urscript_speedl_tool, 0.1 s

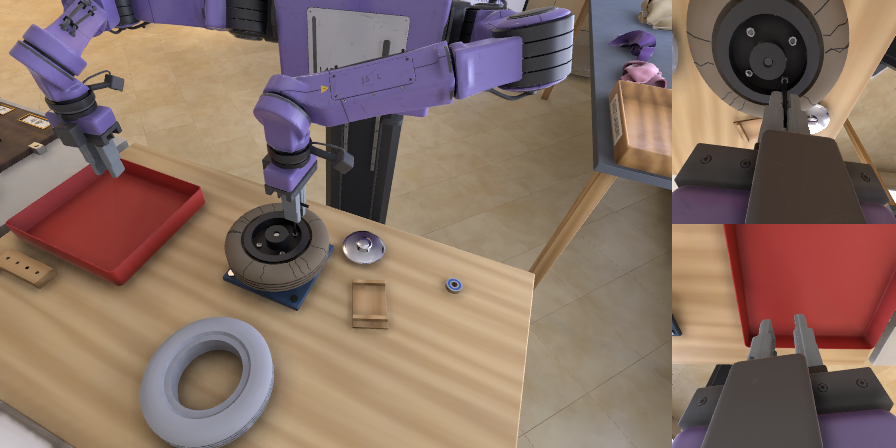R -429 466 573, 0 100 0, -98 0 21, 25. L -66 492 485, -1 100 0, 41 0 91, 8. Base. Camera 637, 1 73 68, 100 -2 0

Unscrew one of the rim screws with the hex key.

speedl(in_tool([0.000, 0.000, 0.000, 0.00, 0.00, 0.00]), a=5) # right
rq_move(188) # right
speedl(in_tool([0.002, 0.018, 0.009, 0.00, 0.00, -2.23]), a=5) # left
rq_move(255) # left
set_base([0.000, 0.000, 0.00])
